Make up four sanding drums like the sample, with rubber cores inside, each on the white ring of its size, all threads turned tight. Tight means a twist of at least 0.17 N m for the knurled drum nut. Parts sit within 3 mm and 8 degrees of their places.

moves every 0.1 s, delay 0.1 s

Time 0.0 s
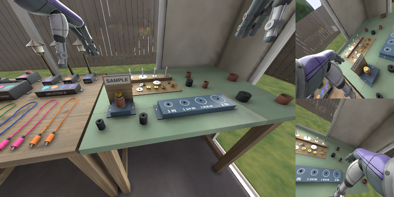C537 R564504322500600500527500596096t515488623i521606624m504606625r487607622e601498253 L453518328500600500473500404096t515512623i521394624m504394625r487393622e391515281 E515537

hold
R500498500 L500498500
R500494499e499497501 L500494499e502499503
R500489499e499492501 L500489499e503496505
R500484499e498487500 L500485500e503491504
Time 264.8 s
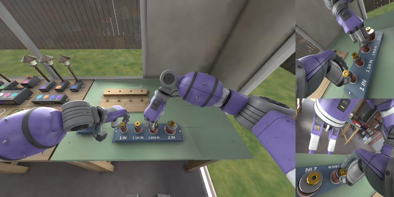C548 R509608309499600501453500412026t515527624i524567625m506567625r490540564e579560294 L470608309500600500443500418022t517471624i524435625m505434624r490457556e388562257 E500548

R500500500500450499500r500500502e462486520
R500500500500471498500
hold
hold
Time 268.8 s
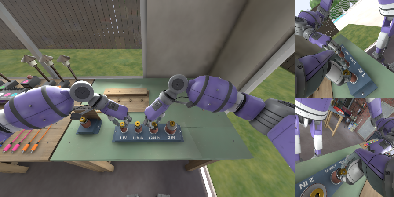C548 R509608309500600500411500454016t514531624i525561624m506562624r489543556e592560287 L470608309500600500401500510016t519469624i524437625m506438624r490457555e391559267 E500548

R499500500500507500500 L501500500500507501500
R499500500500506500500 L501500500500507500500t492478491
R499500500501506500500t509524491i497492497 L501500500500507500500
R499500500501506500500 L501500500500507500500
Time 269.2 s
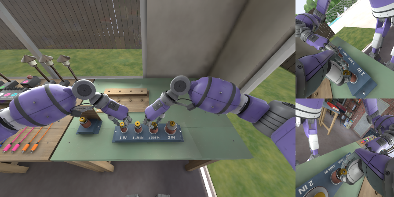C548 R509608309500600500408500462016t513531624i525561624m506562624r489543556e594560285 L470608309500600500402500519016t519469624i524437625m506438624r490457555e392559268 E500548

R499500500500506500500 L501500500500507500500t491478491
R499500500500507500500 L501500500500507500500
R499500500500507500500 L501500500500507500500
R499500500500506501500 L501500500500506500500
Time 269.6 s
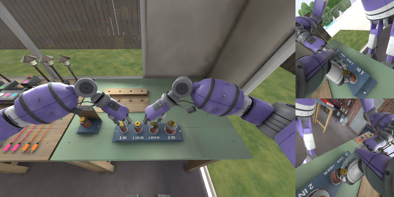C548 R509608309500600500404500471016t514531624i524561624m506562624r489543556e595560284 L470608309500600500404500529016t519468624i524438625m506438625r490457555e394559270 E500548

Lt490478491i498508497
hold
hold
Rt506516495i499495499m499494498 Lt495486496i499505499m500506498
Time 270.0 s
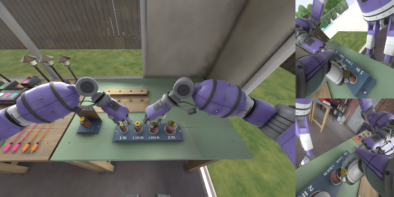C548 R509608309499600500403500475016t514531624i523561624m506562624r489543556e596561283 L470608309501600500405500532016t518468624i523438624m506437625r490457555e394560271 E500548

Rt502504499i500499499m500498499 Lt498497499i500501500m500502500
Rt500499500i500501500m500501500 Lt500501500i500499500m500499500
Rt500499500i500502500m500502500 Lt499501500i500499500m500498500
Rt501499500i500502500m500502500 Lt498501500i500498500m500497500
Rt501499500i500503500m500503500 Lt499501500i500498500m500497500
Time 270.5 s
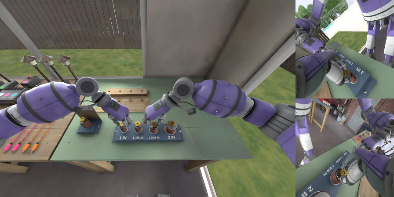C548 R509608309499600500403499475021t513527624i524563624m506563624r489543556e596561283 L471608309501600500405501532020t520471624i523437625m506436625r490457555e395560271 E500548

Rt501498500i500503500
Ri500501500
L500500500500498501500t499500499
Rr500499502 L500500500500492501500
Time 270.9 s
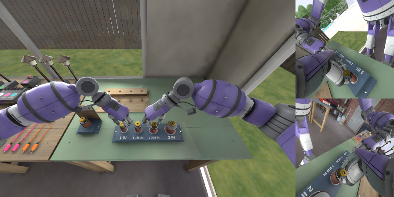C548 R509608309499600500403499475026t514526624i524566624m506566624r489543556e596561283 L471608309500600500405500532024t519472624i523435625m506433625r490457555e395560271 E500548

Rt501499500i500502501m500501501r500499505 L499500500500486500500
Rm500502501r501497506 L499500500500482500500
Ri500503501r501498506 L500500500500483500500
Rr501499505 L500500500500491499500r500500501
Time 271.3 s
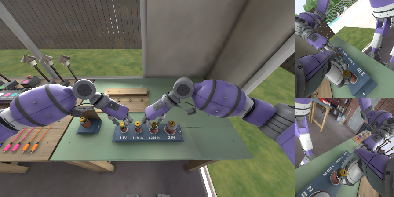C548 R509608309499600500403499475027t514525624i524567625m506567625r489541560e596561283 L470608309500600500401500514024t518472623i523435625m506433625r490457555e392559268 E500548

Rr500500504
L500500500500500500500
hold
hold
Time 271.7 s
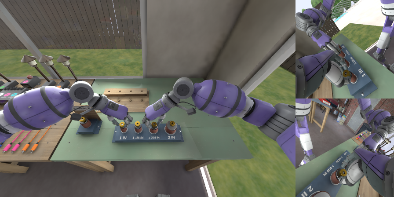C548 R509608309499600500403499475029t515525624i524569625m506568625r490540566e596561283 L470608309500600500400500506024t518472623i523435625m506433625r490457556e391559266 E500548

Lt497499501i500503500m500503500r500503510
L501500500t497494501i500504500m500509500
Lt498491501m500506501
L500500500500501500500t499502500i500499500m500504500
L500501500500508500500t501491497i499504499m500503498r500500499
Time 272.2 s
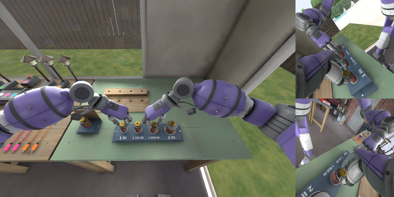C548 R509608309499600500403499475029t515525624i524569625m506568625r490540566e596561283 L471608309500600500400500506019t515471626i524437625m506438626r490460566e391559266 E500548

L500501500500515500500t502481493i499509497m500508495r500500497
L500500500500517500500t503473490i498512496m500510494
L500500500500518500500t502475491m500510495r500500497
L500500500500518500500t501475491i498512496m500510496r500500497
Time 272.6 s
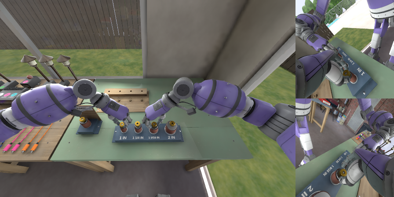C548 R509608309499600500403499475029t515525624i524569625m506568625r490540566e596561283 L470608309500600500404500527016t517469624i523437625m506439624r490460563e395560270 E500548

L501500500500519500500
L501500499500519501500t499476491r500500497
L500500499500518501500
L500500499499518500500t496476491r500499497
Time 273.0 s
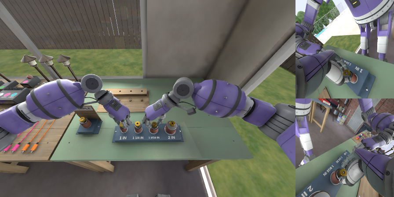C548 R509608309499600500403499475029t515525624i524569625m506568625r490540566e596561283 L471608309500600500415500553016t520469624i523437625m506440624r490460560e400561276 E500548

L499500499499518500500e510497513
L499499498500514500500t493476491i499513496r500499498
L499499498500509501500
L499500498500507501500t492476491r500499499
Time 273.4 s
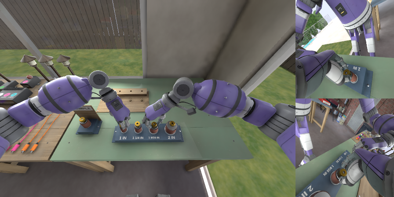C548 R509608309499600500403499475029t515525624i524569625m506568625r490540566e596560283 L471608309500600500429500570016t521469624i524437625m506441624r490458557e403561280 E500548

L500500499500500500500
hold
hold
Lt492476491r500499499
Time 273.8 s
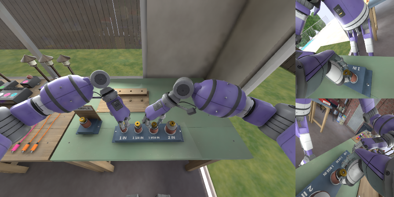C548 R509608309499600500403499475029t515525624i524569625m506568625r490540566e596561283 L471608309500600500429500571016t520469624i524437625m506440625r490458556e403561280 E500548

L500500499500500500500
Lt493479493i498511497m500507497
Lt497491498i499504499m500503499
Lt501500500i500499500m500499500r500501501
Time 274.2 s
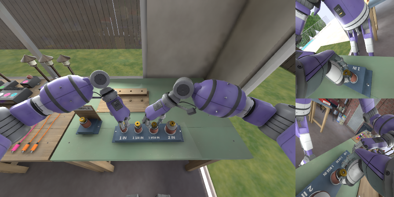C548 R509608309499600500403499475029t515525624i524569625m506568625r490540566e596561283 L471608309500600500429500571016t519470624i524437625m506440625r490457556e403561280 E500548

Lt501501500i500499500
Li500498500m500498500
Lt499501500i500498500m500498500
Lt499503500i500496500m500495500
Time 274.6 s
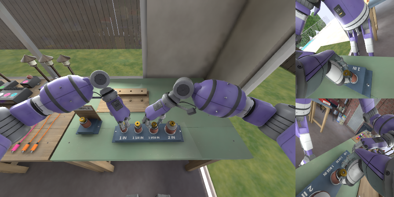C548 R509608309499600500403499475029t515525624i524569625m506568625r490540566e596561283 L471608309500600500429500571020t521472625i524435625m506438625r490458556e403561280 E500548

Lt496504499m500493500r500501504
Lt495503499r500502506
Lt496501500m500497500r500502506
Lr500501505
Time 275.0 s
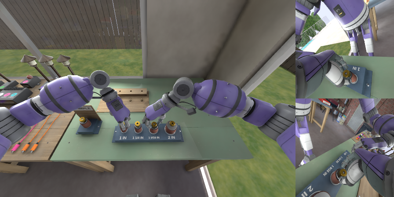C548 R509608309499600500403499475029t515525624i524569625m506568625r490540566e596561283 L471608309500600500429500571029t517475624i524432625m506432625r490459560e403561280 E500548

Li499500500r500500504
hold
hold
R500500500500501500500t500499500i500501500m500502500 Lt500501500i500499500m500499501
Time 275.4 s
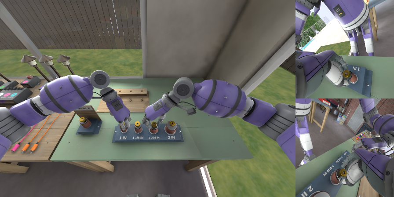C548 R509608309499600500403499475029t515525624i524569625m506568625r490540566e596561283 L471608309500600500429500571029t515475625i523432625m506431625r490460566e403561280 E500548

L500500500500501500500
L500499500m500499500
R500499500
R500494500 L500497500
